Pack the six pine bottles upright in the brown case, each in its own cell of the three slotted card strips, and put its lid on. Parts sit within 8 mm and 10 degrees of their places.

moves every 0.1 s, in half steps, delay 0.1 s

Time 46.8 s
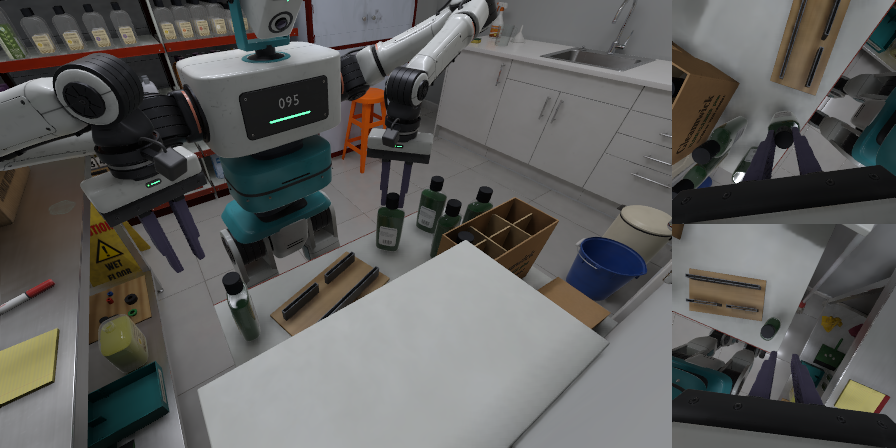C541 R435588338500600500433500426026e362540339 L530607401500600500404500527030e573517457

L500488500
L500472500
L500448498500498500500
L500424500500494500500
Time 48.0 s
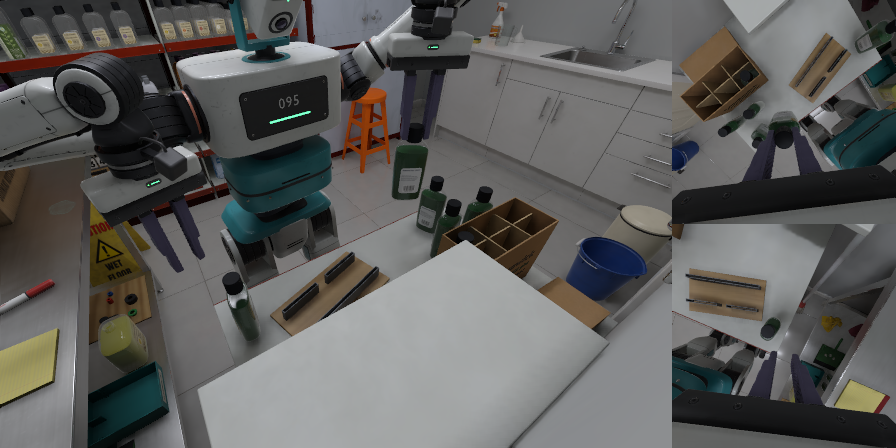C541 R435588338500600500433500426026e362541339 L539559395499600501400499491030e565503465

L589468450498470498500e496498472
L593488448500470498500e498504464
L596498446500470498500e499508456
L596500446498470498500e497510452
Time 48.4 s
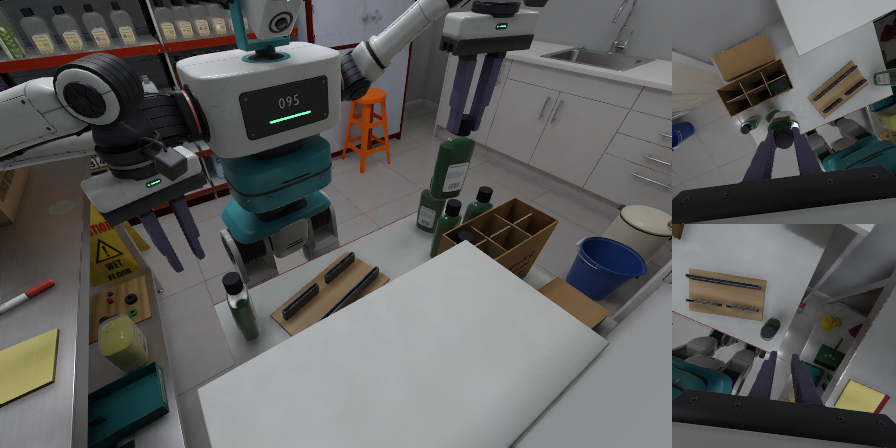C541 R435588338500600500433500426026e362540339 L557555385499600501404499470030e564503459

L585500453498470498500
L573500460500472498500
L550500471500480498500
L531500482498488498500
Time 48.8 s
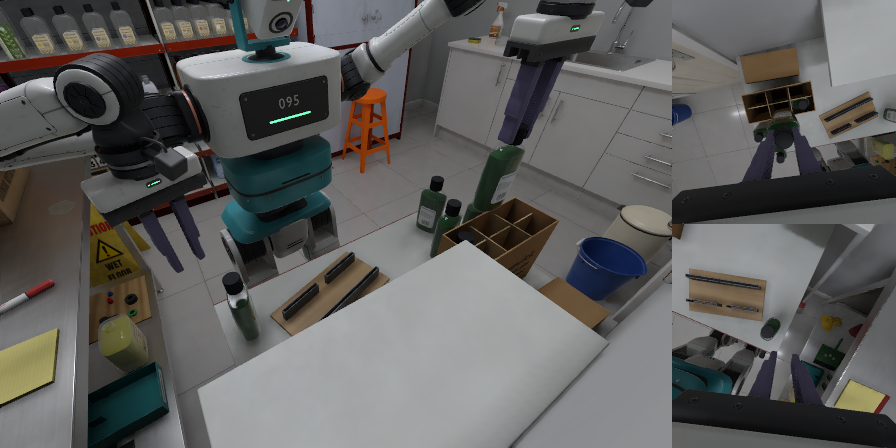C541 R435588338500600500433500426026e362541339 L574555376499600501413499451030e563506448

L515500491498494498500
hold
hold
hold
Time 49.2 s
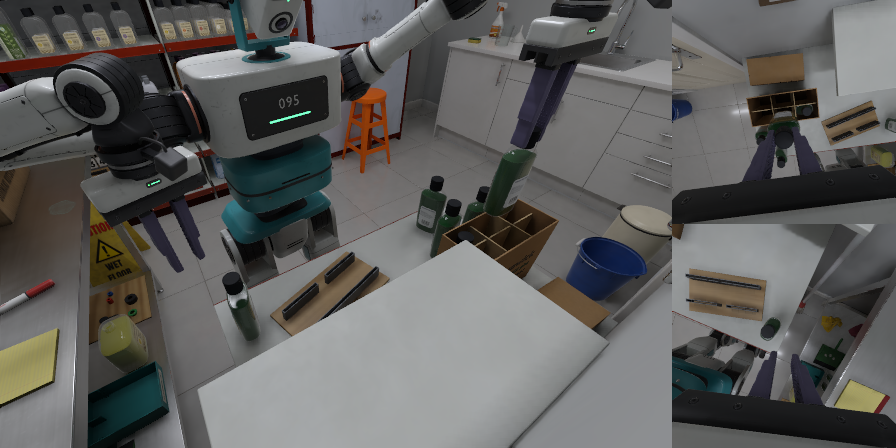C541 R435588338500600500433500426026e362540339 L577555374500600500415500447030e563507445

hold
hold
hold
L498514502
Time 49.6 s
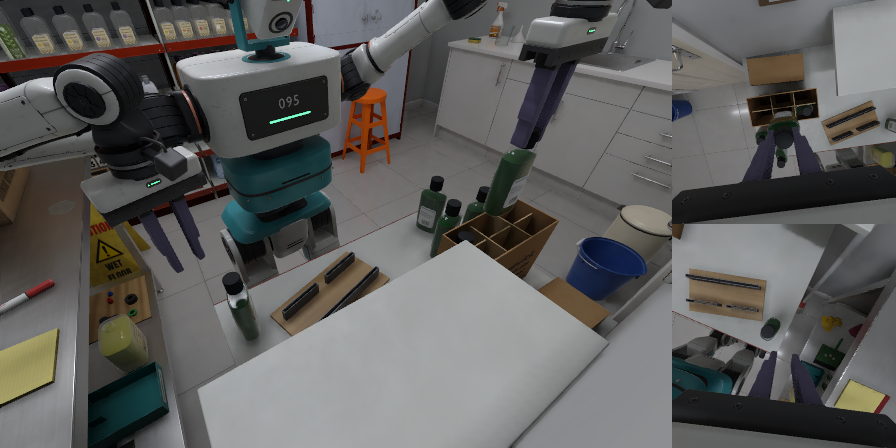C541 R435588338500600500433500426026e362540339 L577555374500600500415500447030e563507445

L498530502
L500536502
L500532502
L498528500
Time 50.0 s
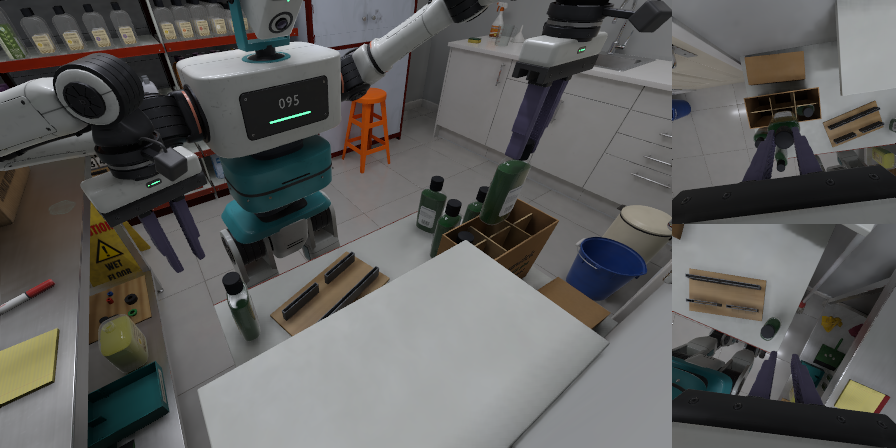C541 R435588338500600500433500426026e362541339 L577562374500600500415500447030e565509447

L498528500
L500542500
L500560502e512512507
L500576500
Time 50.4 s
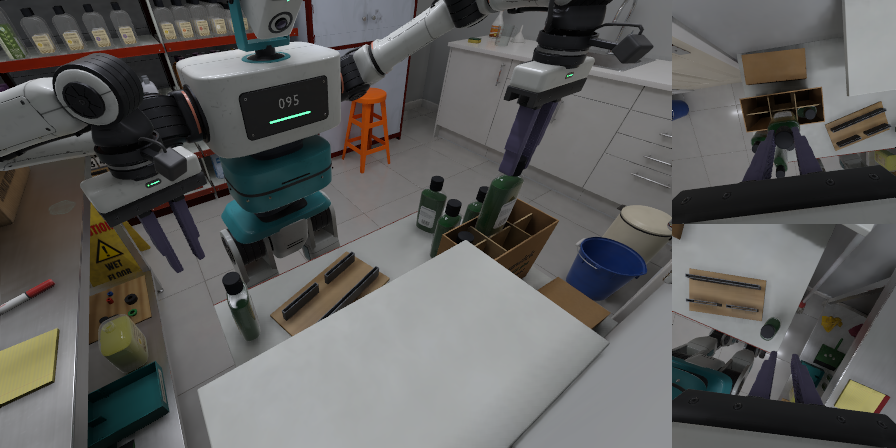C541 R435588338500600500433500426026e362541339 L577572374500600500415500447030e568511448

L500584500
L500590500
L500590500
L500584502
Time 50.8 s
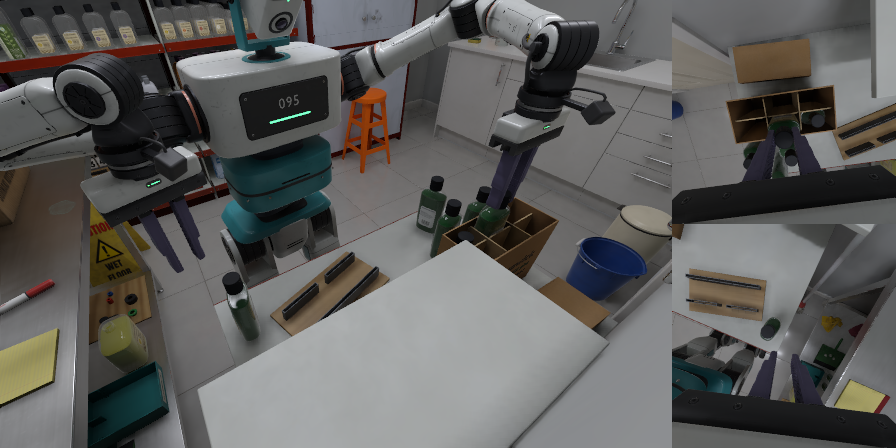C541 R435588338500600500433500426026e362540339 L577592374500600500415500447030e572518449

L498574502
L498554500e512528497
L500534500e512526499
L500514500
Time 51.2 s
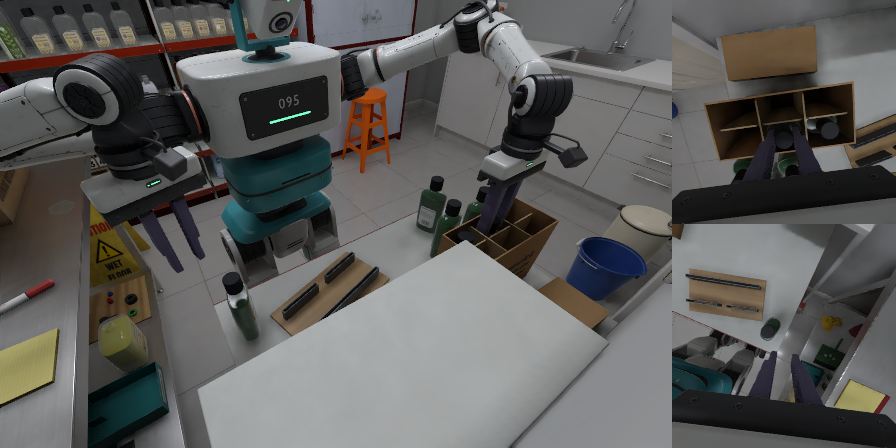C541 R435588338500600500433500426026e362541339 L576605374500600500415500447030e574523448

hold
hold
L500500500500500500510
hold
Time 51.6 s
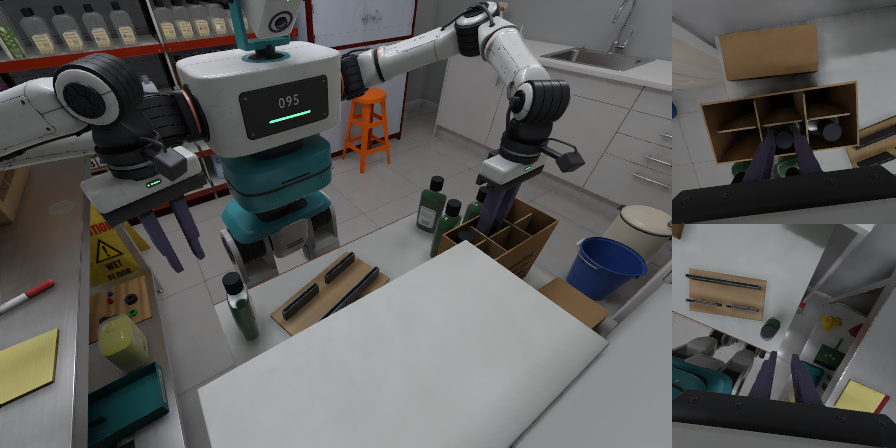C541 R435588338500600500433500426026e362540339 L577606374500600500415500447030e575525448

hold
hold
hold
hold
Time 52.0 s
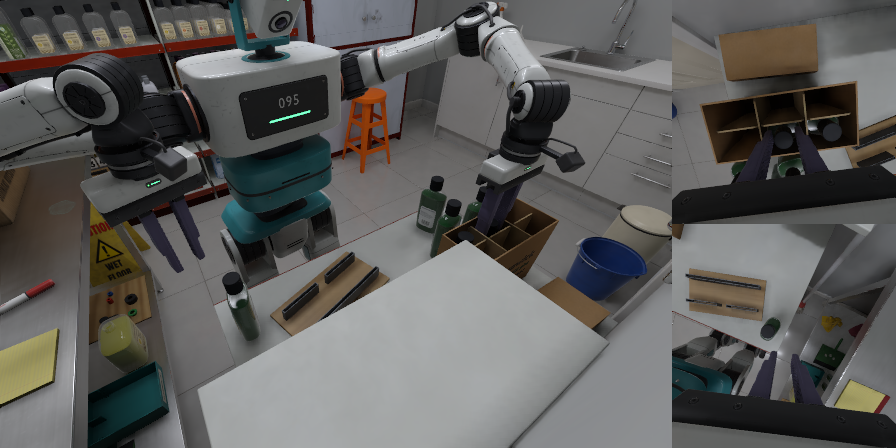C541 R435588338500600500433500426026e362540339 L576606374500600500415500447040e575525448

hold
hold
L500488500
L500474500
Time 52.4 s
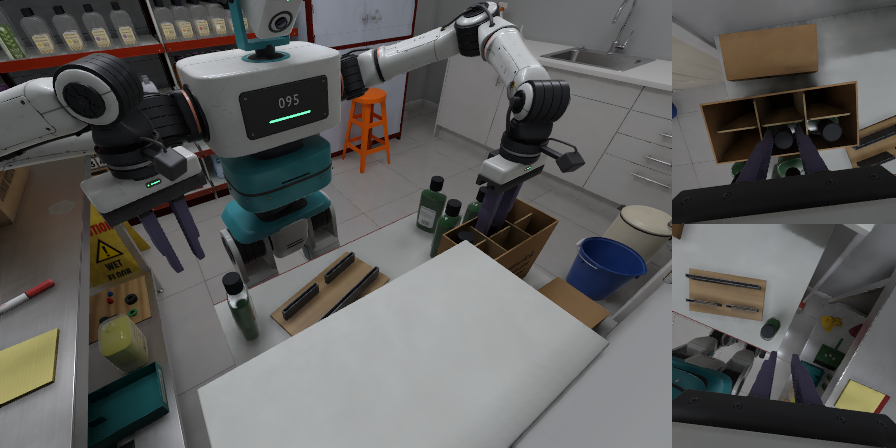C541 R435588338500600500433500426026e362540339 L576606374500600500415500447040e575525448

L500458498
L498448502
L493458510500498500500
L487476519500496500500
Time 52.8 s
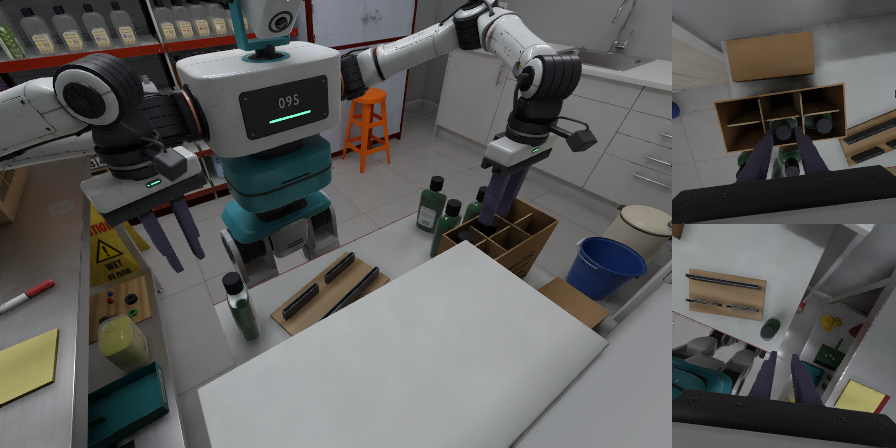C541 R435588338500600500433500426026e362540339 L576595375500600500415500447040e574521450

L476490539500492500500
L464498556500488500510
L458500563502486500500
L458500563502488502518e503492554
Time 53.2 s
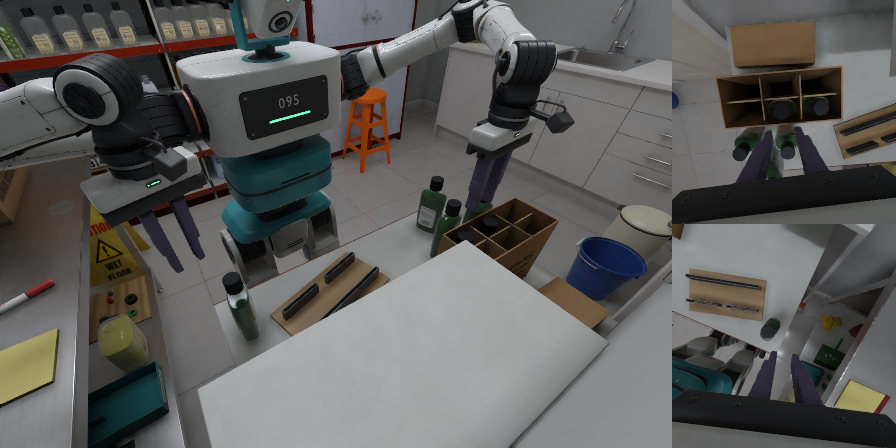C541 R435588338500600500433500426026e362540339 L570594384501600499419500441040e575520457

L469500548502490502500
L480500529
L491500513500498500500
hold
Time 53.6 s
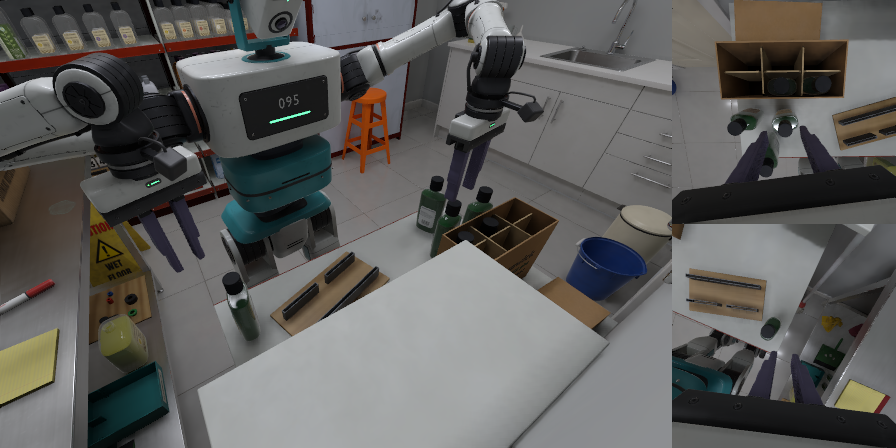C541 R435588338500600500433500426026e362540339 L564594393500600500423500436058e576519467

hold
hold
hold
hold
hold
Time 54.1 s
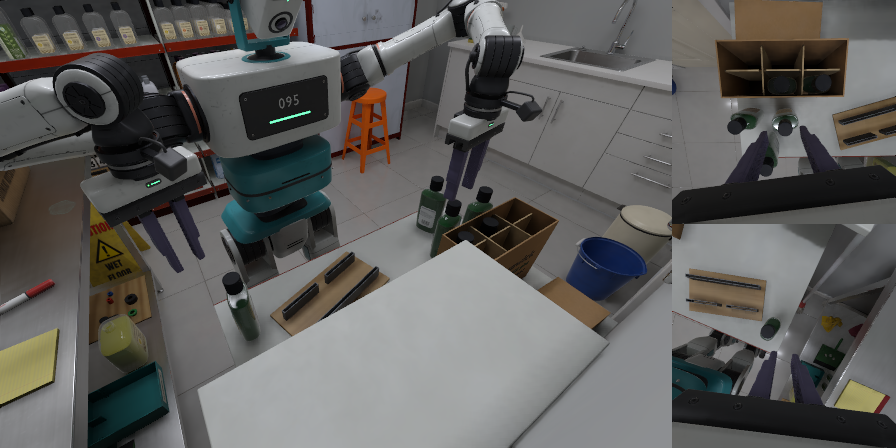C541 R435588338500600500433500426026e362540339 L564594393500600500423500436058e576519467

L498514498
L496528498500502500500
L496542498
L498548500
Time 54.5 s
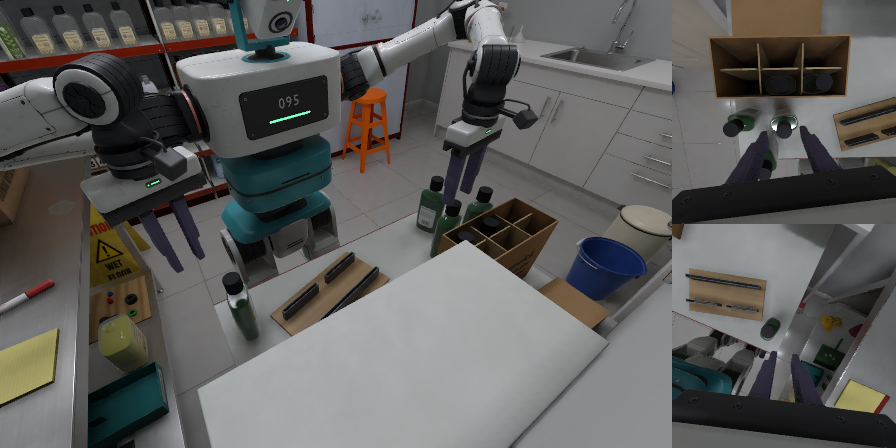C541 R435588338500600500433500426026e362540339 L563600393500600500422500437058e576521466

L500544500
L500532498e510526497
L500518500e508522499
hold
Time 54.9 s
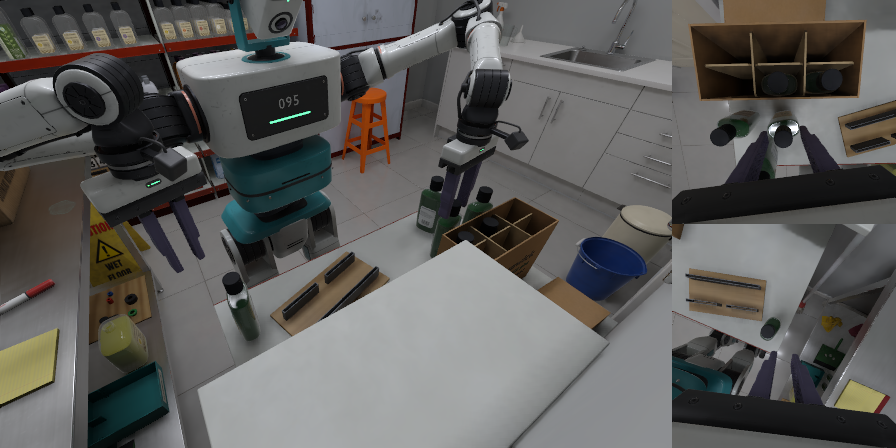C541 R435588338500600500433500426026e362541339 L563607393500600500422500437058e578524465

hold
L500500500500502500468
L500500500
hold
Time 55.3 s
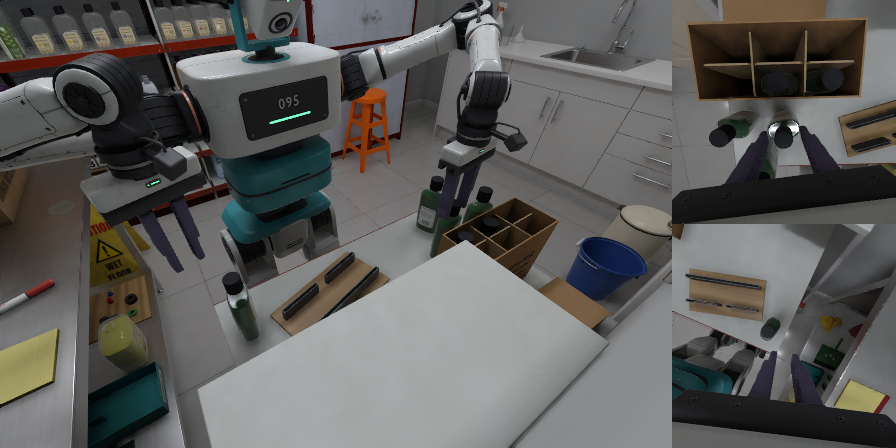C541 R435588338500600500433500426026e362541339 L563607393500600500422500438058e578525465

hold
hold
hold
hold
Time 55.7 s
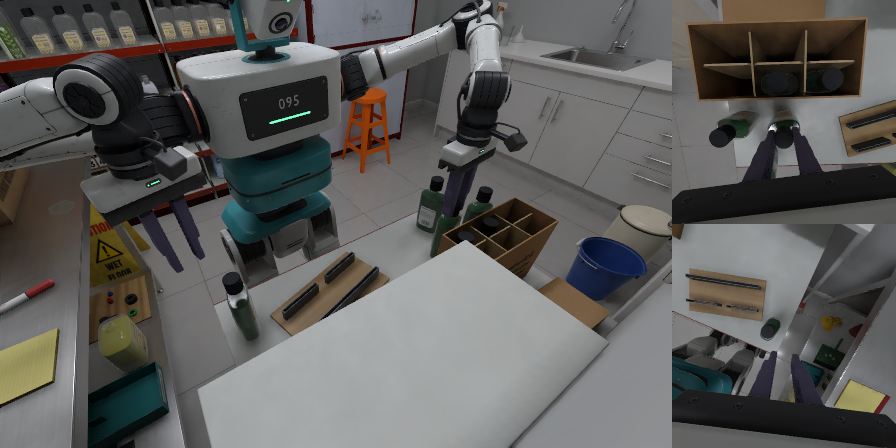C541 R435588338500600500433500426026e362541339 L563607393500600500422500438031e578525465

L500500500500500500495
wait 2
L500490500
L500476500
L500450498
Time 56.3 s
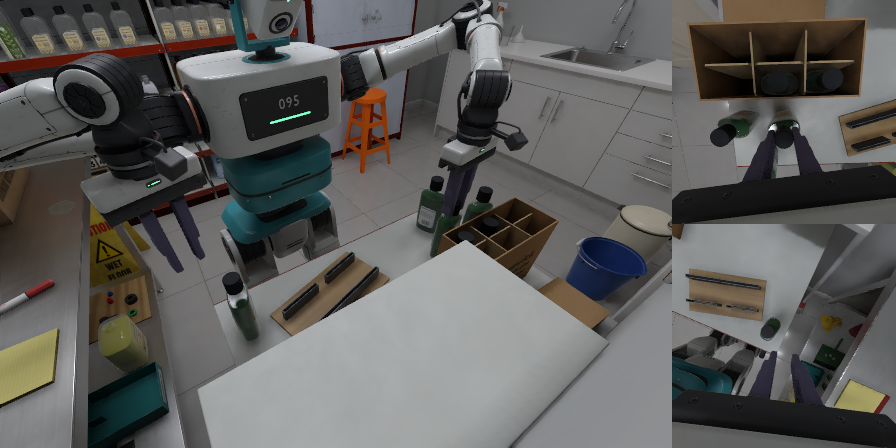C541 R435588338500600500433500426026e362541339 L564605393500600500422500438030e578525466

L500428500
L500410500
L500400498500502500500
L500396498500504500500e482462499
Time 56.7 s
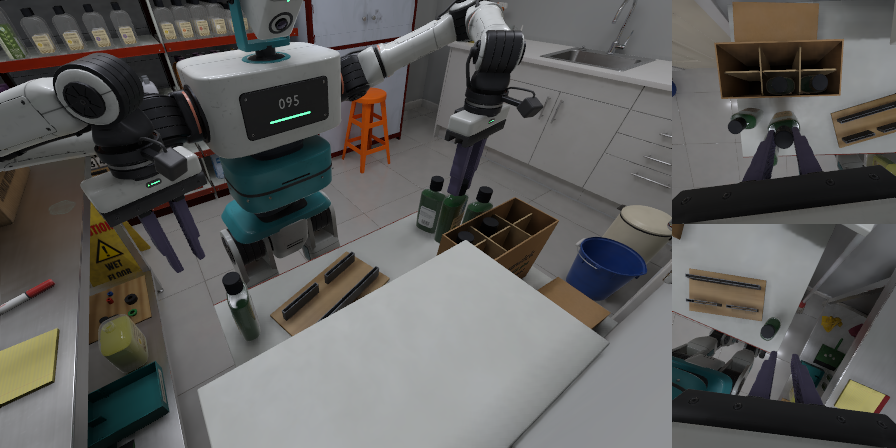C541 R435588338500600500433500426026e362541339 L564589393500600500422500438030e577521467

L500396500500504500500e478460499
L500396500500504498500
L500402500500506498500
L506418498500506500500
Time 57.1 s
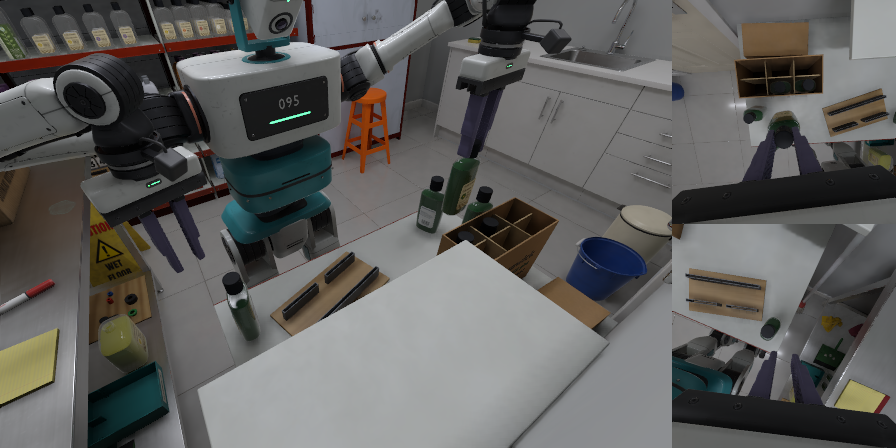C541 R435588338500600500433500426026e362541339 L564567393500600500420500441030e572513467

L516440495500504500500
L537462488500504500500
L555480483500504500500
L578494477500504500500
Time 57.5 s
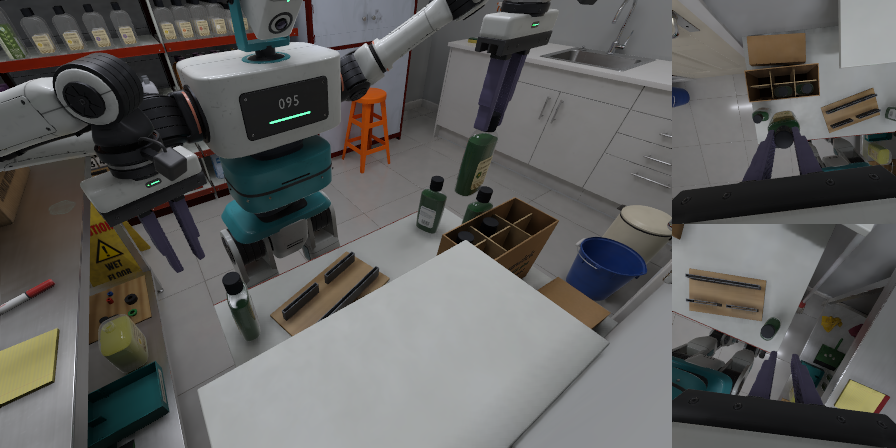C541 R435588338500600500433500426026e362541339 L571555391499600500417500444030e570510462

L590500474500504498500
L586500475500504498500e496504462
L573500479498504498500e494502462
L551498485
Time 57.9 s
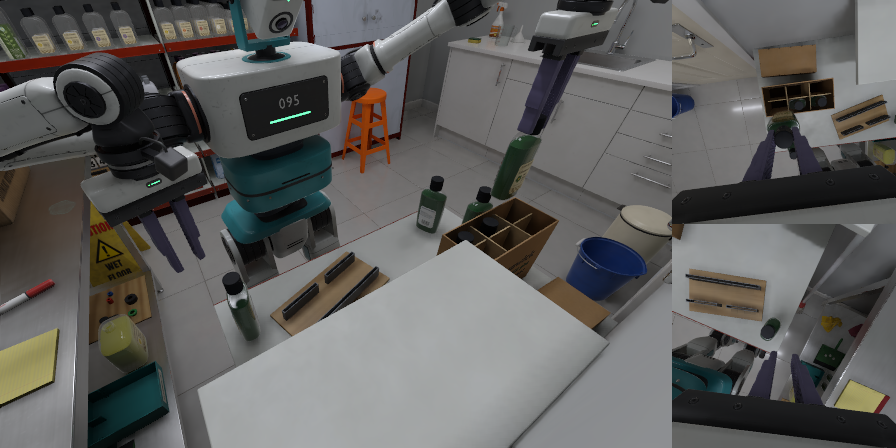C541 R435588338500600500433500426026e362540339 L589555385499600500415499447030e569511453

L531500490500502498500
L514498495
hold
hold
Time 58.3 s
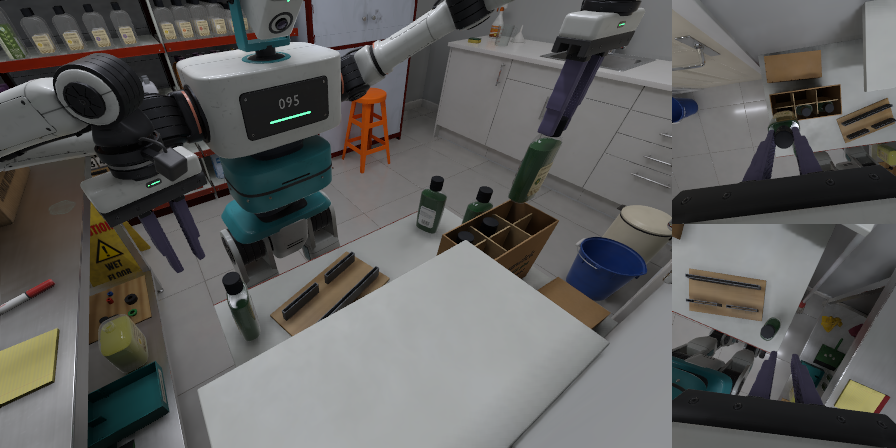C541 R435588338500600500433500426026e362541339 L593555384500600500415500447030e569512450

hold
hold
hold
hold
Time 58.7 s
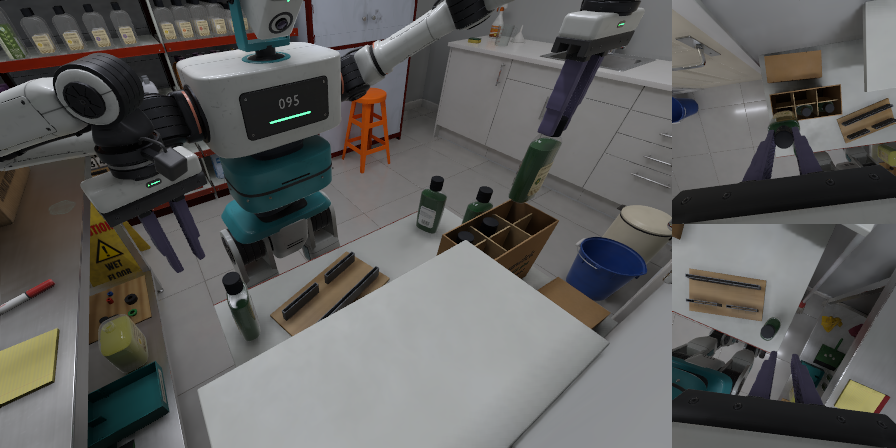C541 R435588338500600500433500426026e362541339 L593555384500600500415500447030e569512450

L498516500500502500500
L496532498500504500500
L498536498
L498532500500502500500
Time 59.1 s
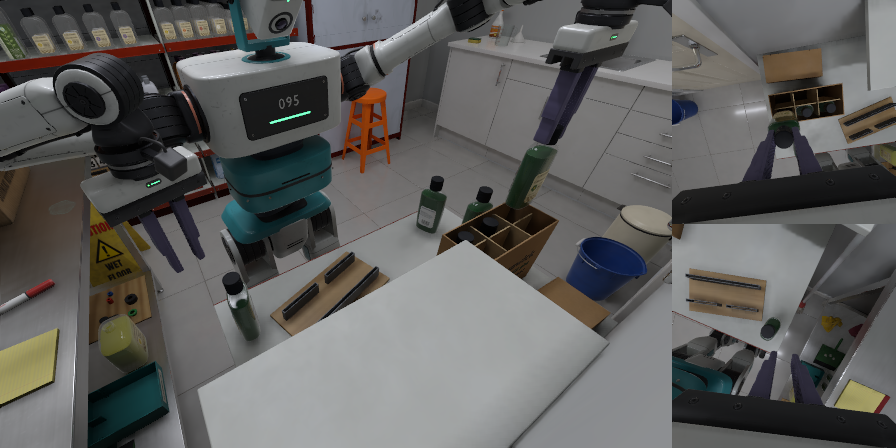C541 R435588338500600500433500426026e362541339 L593560384500600500414500449030e570513452

L498528500
L498528500
L500542500
L500558502
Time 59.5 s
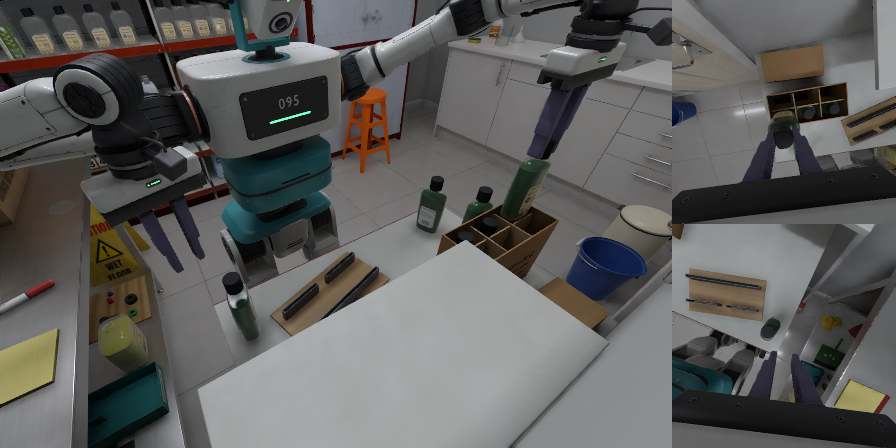C541 R435588338500600500433500426026e362541339 L593569384500600500414500449030e573517454

L500574502
L500586500
L500590500e515528511
L498590500e514528507
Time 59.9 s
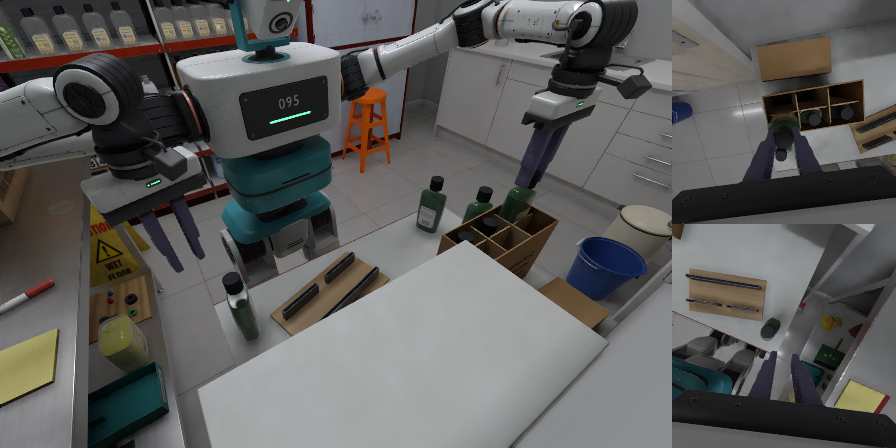C541 R435588338500600500433500426026e362541339 L593585384500600500414500449030e576522456

L498586500e512530505
L500576500e510528503
L500554500e506518500
L500532500
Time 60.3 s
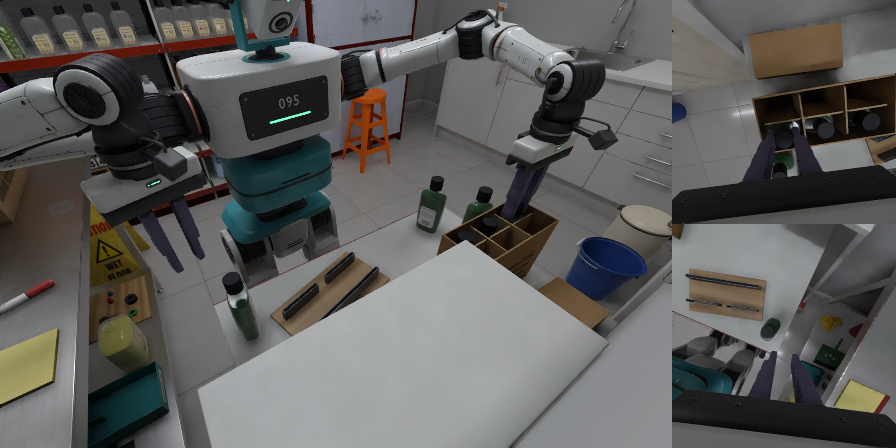C541 R435588338500600500433500426026e362540339 L593604384500600500414500449030e579529457

L500514500
hold
hold
hold
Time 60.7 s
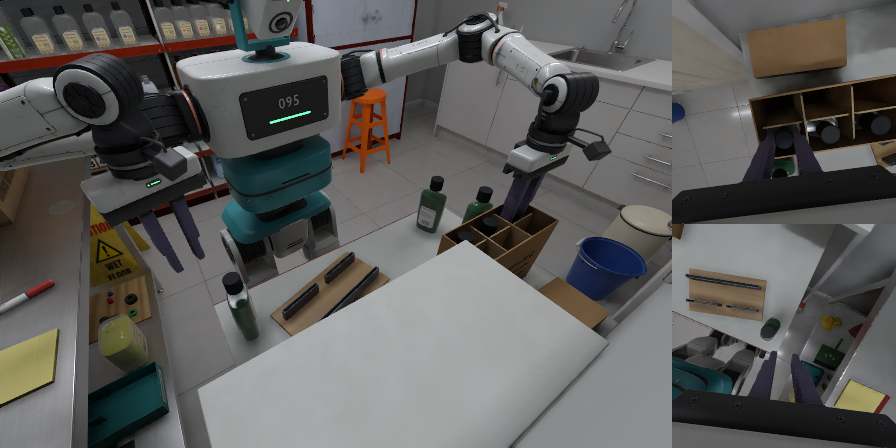C541 R435588338500600500433500426026e362540339 L593606384500600500414500449030e579530457

L498500500500500500510
hold
hold
hold
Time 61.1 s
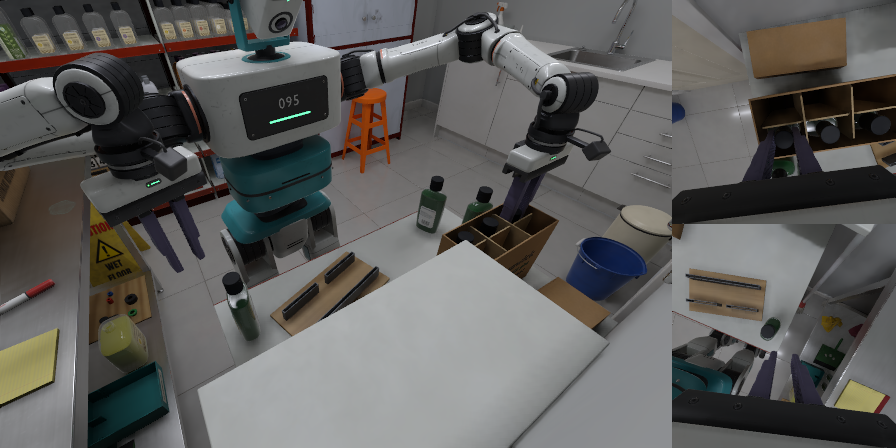C541 R435588338500600500433500426026e362540339 L593606384500600500414500449030e579530457

hold
hold
hold
hold
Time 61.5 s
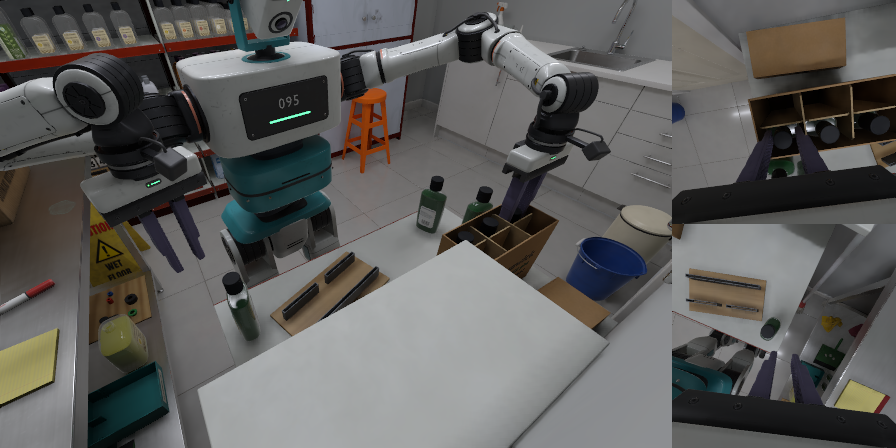C541 R435588338500600500433500426026e362540339 L593606384500600500414500449040e579530457

L500488502
L500474502
L500456500
L500448500
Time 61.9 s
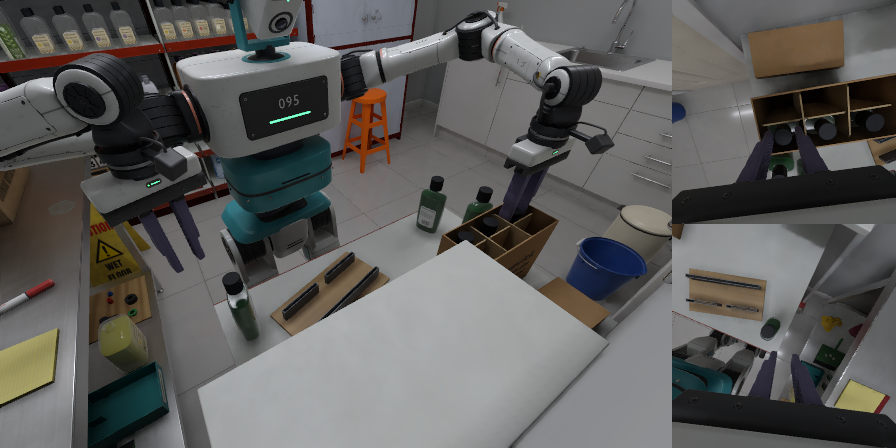C541 R435588338500600500433500426026e362540339 L593602384500600500414500449040e579529457

L497458510500502500500
L494476524500504500500
L489490545500506500500
L482496565500510500511
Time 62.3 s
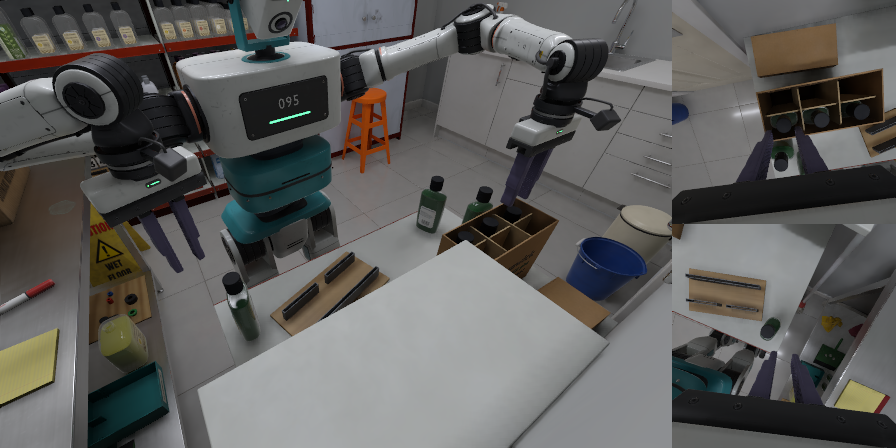C541 R435588338500600500433500426026e362541339 L591594389500600500412500452040e579527463

L479500577500512500500
L479500575500510502518
L485500555502508502500e499508554
L490500533e498504530
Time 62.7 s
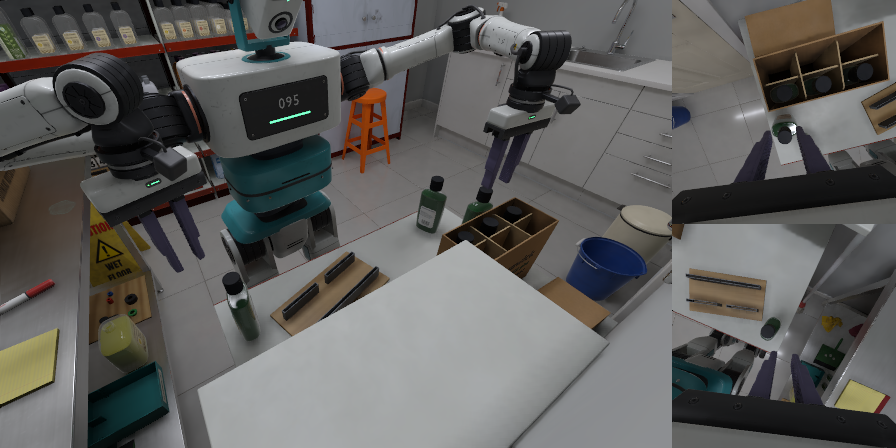C541 R435588338500600500433500426026e362541339 L587594403500600499409500458055e580529477

L495502516502502500500e499502512
hold
L500500500
hold
hold
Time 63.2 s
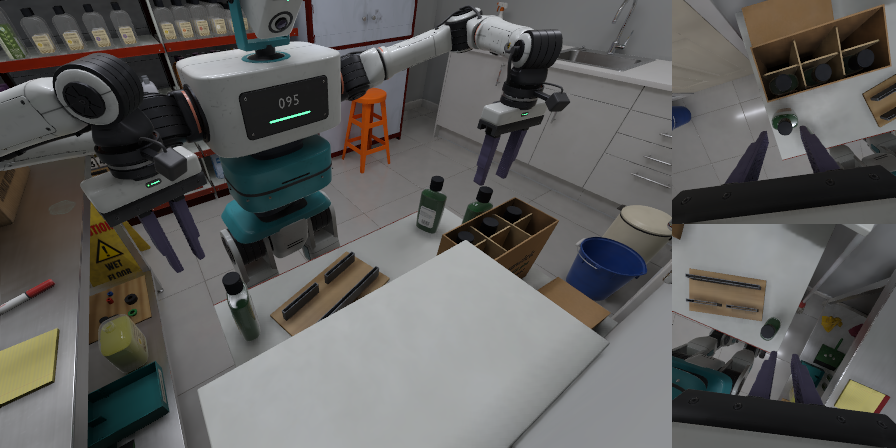C541 R435588338500600500433500426026e362540339 L587594406500600500409500460058e579530481

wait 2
L500514498
L498528496
L498540496
L500546498
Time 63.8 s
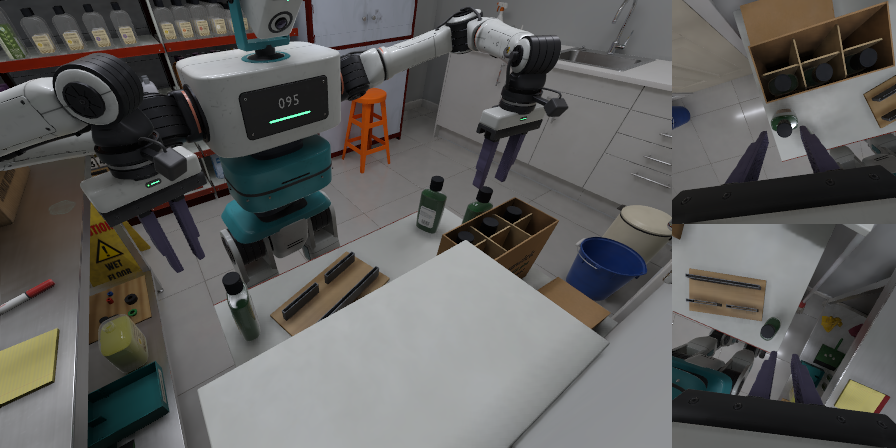C541 R435588338500600500433500426026e362540339 L586598406500600500409500460058e580531480

L500544500
L500532500
L500516500
L500506500
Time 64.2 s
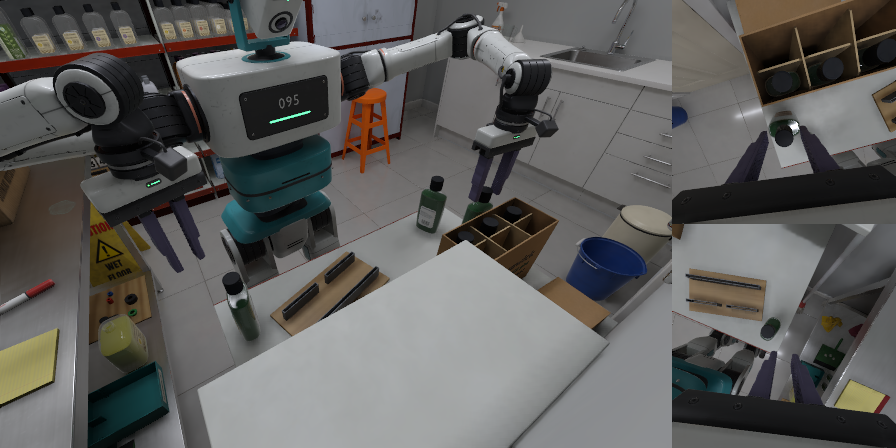C541 R435588338500600500433500426026e362540339 L586607406500600500409500459058e581534480

hold
L500500500500500500468
hold
hold
hold
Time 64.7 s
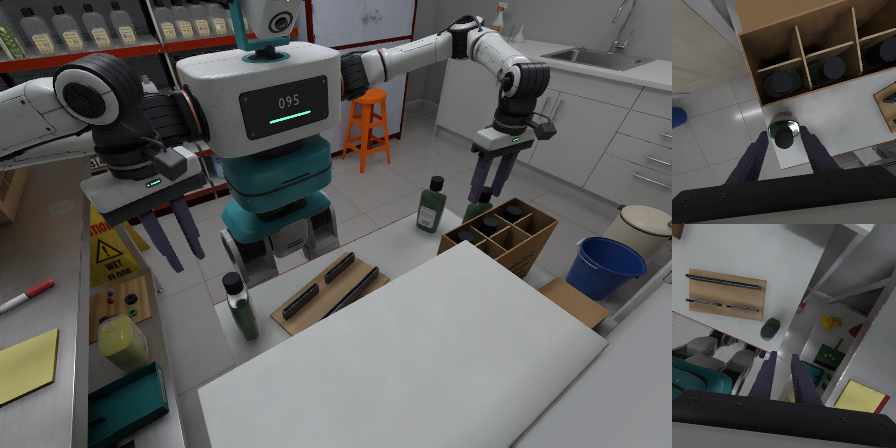C541 R435588338500600500433500426026e362540339 L586607406500600500409500459058e581534480

hold
hold
hold
hold
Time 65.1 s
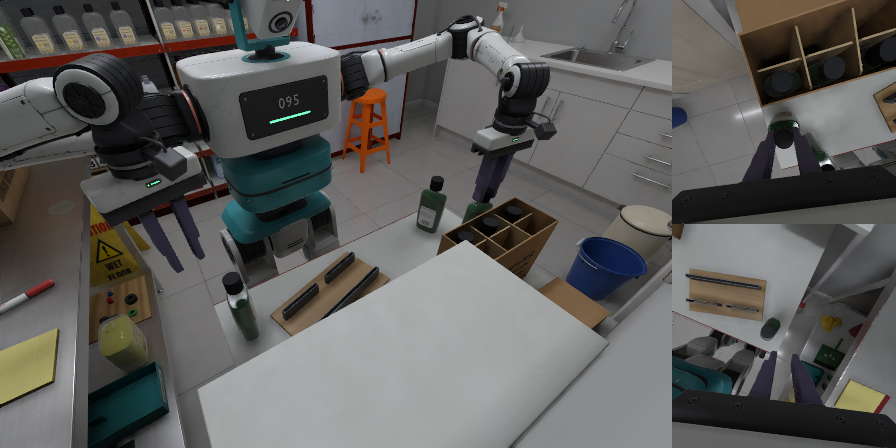C541 R435588338500600500433500426026e362540339 L586607406500600500409500459031e581534480

L500500500500500500495
hold
hold
L500490500
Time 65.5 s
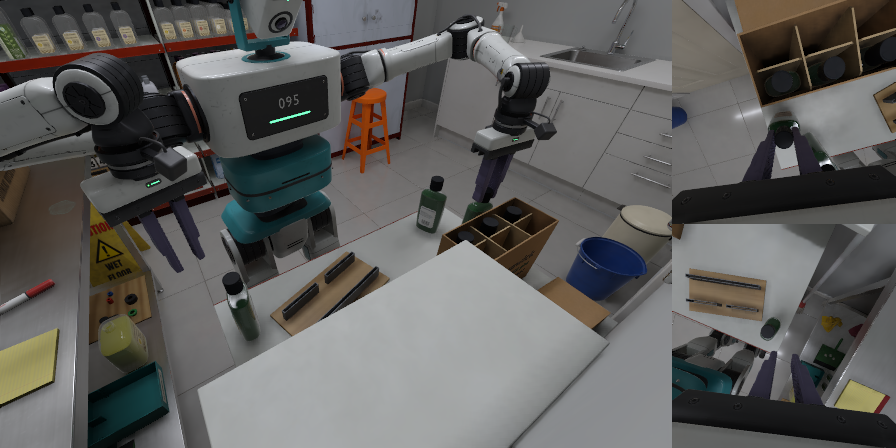C541 R435588338500600500433500426026e362540339 L586607406500600500409500459030e581534480

L500476500
L500452498
L498430498e492474501
L500412500500498500500e490468499
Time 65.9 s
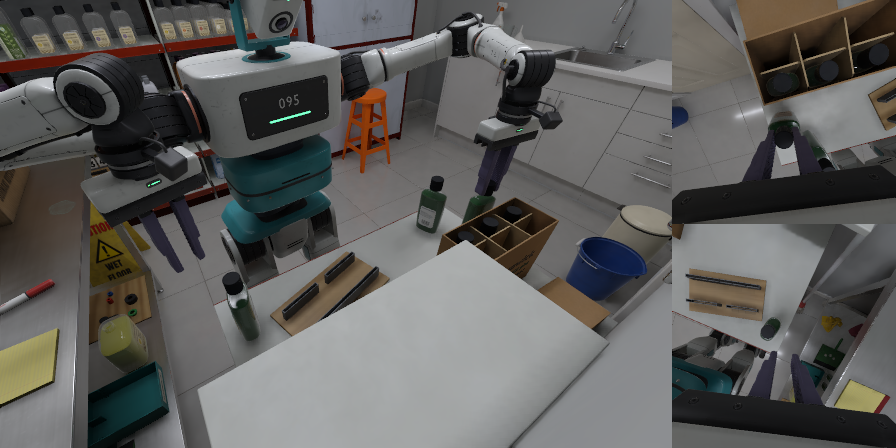C541 R435588338500600500433500426026e362540339 L586600405500600500409500459030e580532480

L500400500500496500500e488464495
L500396500500496500500e487462491
L500396500500496500500e487464489
L500398500500496500500e485462485
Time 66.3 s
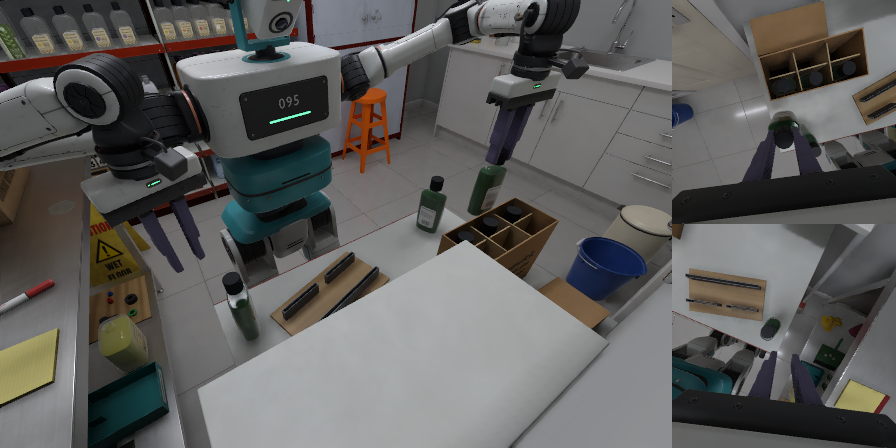C541 R435588338500600500433500426026e362540339 L586575406500600500410500457030e577523478

L500404500500496498500
L500418498500496498500
L500436496500496500500
L505460486500494500500
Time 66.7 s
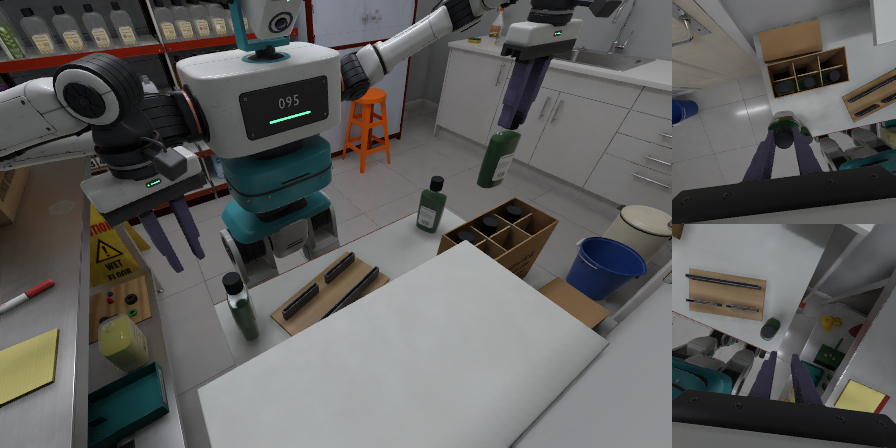C541 R435588338500600500433500426026e362540339 L586557405500600500411500454030e574516474

L512480473
L521492449500496500500
L528498430500496500500
L533500416500496498500
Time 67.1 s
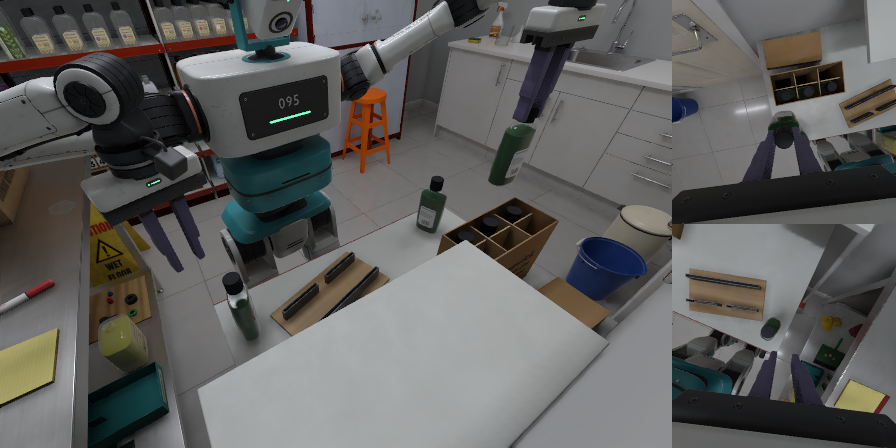C541 R435588338500600500433500426026e362540339 L590555397499600500413499451030e573514467

L538500410498496498500
L535500418498494498500
L530500432
L521498451
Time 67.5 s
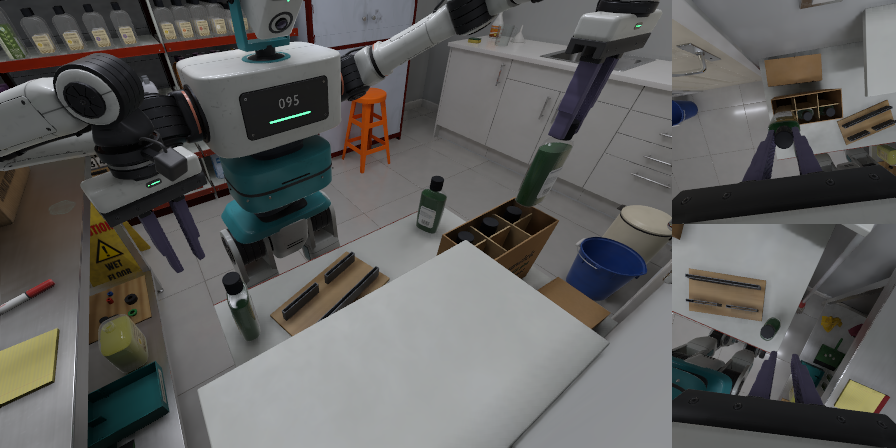C541 R435588338500600500433500426026e362540339 L598555377499600500415499448030e566515439

L512498471500498498500
hold
L502498498
hold
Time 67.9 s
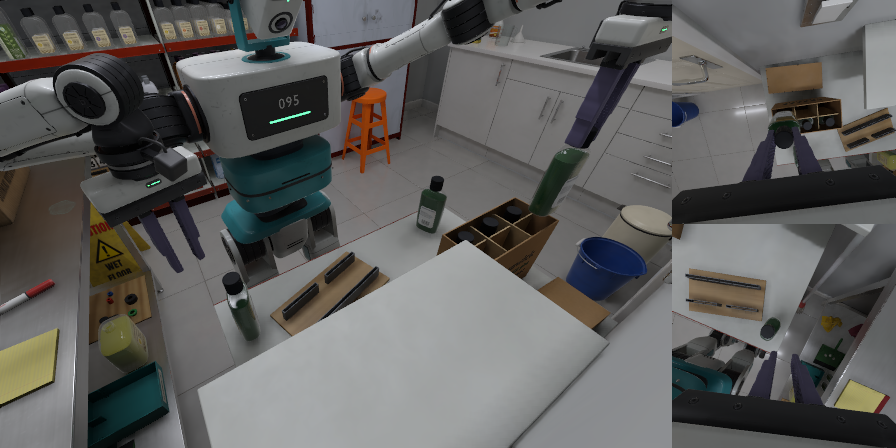C541 R435588338500600500433500426026e362540339 L599555373500600500415500447030e562516432

hold
hold
hold
hold
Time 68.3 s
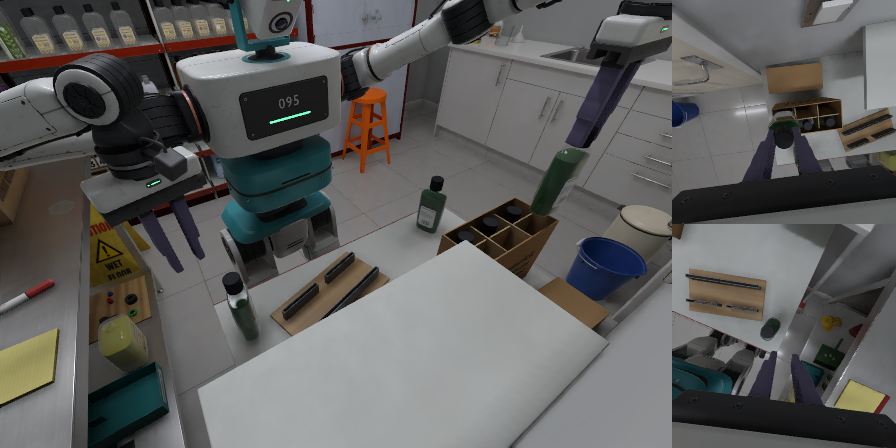C541 R435588338500600500433500426026e362540339 L599555373500600500415500447030e562516432

L498516500
L498532500
L500536500
L500532500
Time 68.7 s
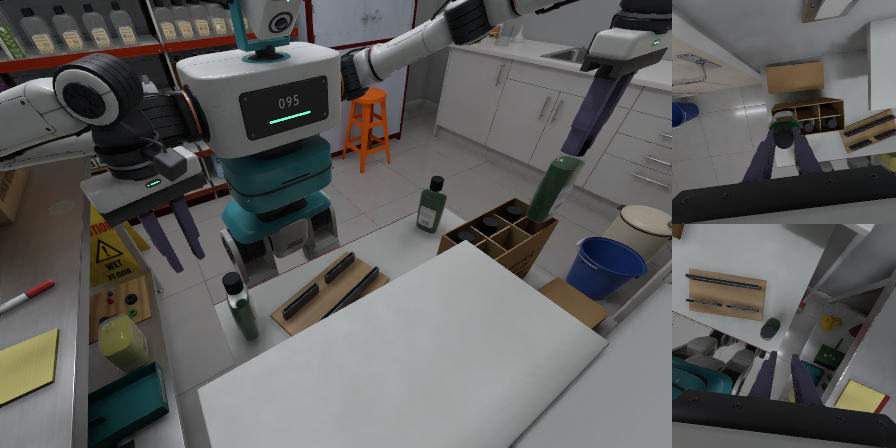C541 R435588338500600500433500426026e362541339 L599560373500600500415500447030e565517435

L498528500e509502517
L498528500
L498540500
L500558500
